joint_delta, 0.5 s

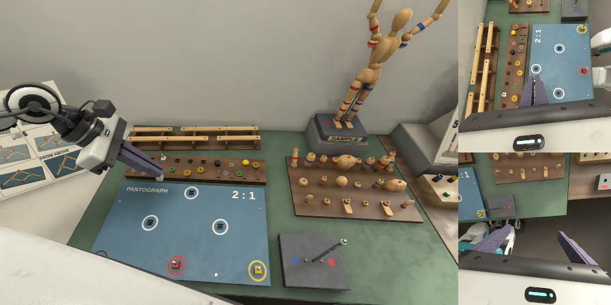R joints 101 85 -70 132 -67 112 -128, 280 -342 300, 0 0 -100, 0 -100 0, 128. L joints 48 93 -59 127 -77 55 -39, 367 283 154, 21 -45 -86, -91 -41 -1, 5. Torso joints 340. Base. Head 16 50. Camera 144 21 565, 62 18 -76, 28 -96 0

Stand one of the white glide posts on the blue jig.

R500499500500500500501500 L455643333605479314403496 B500500500
